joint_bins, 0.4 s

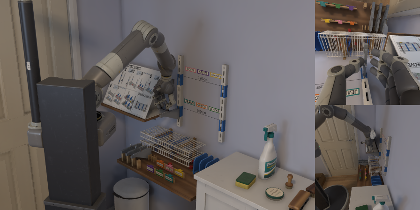R joints 37 51 29 83 -32 47 -79, 725 -177 352, 22 9 -97, 47 86 19, 16, tips 0 -21 175, 30 19 178, 0 19 178, -30 19 178. Torso joints 930. Base. Camera -1366 -697 1131, 91 25 -34, 26 -97 0

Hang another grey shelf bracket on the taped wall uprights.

131 120 130 174 135 91 146 31 128 128 128 128 128 128 128 128 128 128 128 128 128 128 128 128
